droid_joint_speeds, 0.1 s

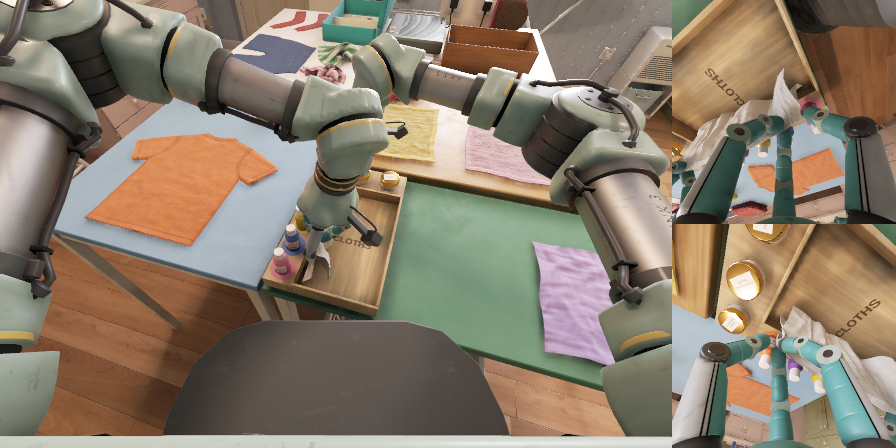R joints 89 17 -88 77 -119 94 49, 593 -22 119, 10 20 -98, -95 30 -3, 13, tips 0 -26 147, 10 0 145, -5 -5 146. L joints 107 10 -108 112 -112 99 -129, 406 31 131, 7 20 -98, -95 30 0, 19, tips 0 34 147, 8 -4 146, -8 -4 146. Torso joints 326. Base. Head 0 52. Camera 102 0 554, 62 0 -79, 0 -100 0

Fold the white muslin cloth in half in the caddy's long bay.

[-0.10, 0.02, 0.16, 0.03, 0.02, -0.19, 0.08, 0.89, 0.000, 0.000, 0.000, 0.000, 0.000, 0.000, 0.000, 0.000, 0.000, 0.12, -0.06, -0.15, 0.02, -0.03, 0.12, -0.04, 0.98, 0.000, 0.000, 0.000, 0.000, 0.000, 0.000, 0.000, 0.000, 0.000, 0.000, 0.000, 0.000, 0.00, 0.00, 0.00]
